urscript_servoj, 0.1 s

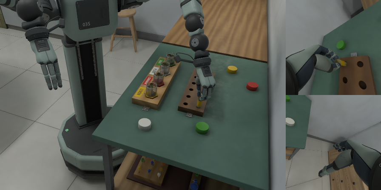R joints 152 51 46 117 62 -4 -29, 493 -264 231, 0 0 -100, 100 0 0, 81, tips 13 -10 103, 18 89 104, 3 90 105, -11 90 102. L joints 123 26 27 85 20 -4 -36, 633 226 78, 0 0 -100, -98 18 0, 11, tips 13 -27 104, 20 -51 105, 5 -50 105, -9 -34 54. Torso joints 668. Base. Camera 1187 -352 667, -68 40 -61, 48 87 3
servoj([2.6558, 0.8835, 0.8028, 2.0378, 1.0774, -0.0637, -0.5069]) # right
rq_move(0) # right
set_thumb([0.013, -0.010, 0.103]) # right
set_index([0.018, 0.089, 0.104]) # right
set_middle([0.003, 0.090, 0.105]) # right
set_ring([-0.011, 0.090, 0.102]) # right
servoj([2.1510, 0.4454, 0.4663, 1.4847, 0.3473, -0.0751, -0.6230]) # left
rq_move(221) # left
set_thumb([0.013, -0.027, 0.104]) # left
set_index([0.020, -0.051, 0.105]) # left
set_middle([0.005, -0.050, 0.105]) # left
set_ring([-0.009, -0.034, 0.054]) # left
set_torso([0.668])
set_base([0.000, 0.000, 0.0000])

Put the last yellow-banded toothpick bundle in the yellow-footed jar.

servoj([2.6580, 0.8844, 0.8032, 2.0399, 1.0789, -0.0640, -0.5059]) # right
servoj([2.2450, 0.4651, 0.4913, 1.5407, 0.3922, -0.1227, -0.6437]) # left
rq_move(255) # left
set_thumb([0.013, -0.033, 0.103]) # left
set_index([0.020, -0.048, 0.105]) # left
set_middle([0.005, -0.048, 0.104]) # left
set_ring([-0.009, -0.034, 0.052]) # left
set_base([0.000, 0.000, -0.0002])
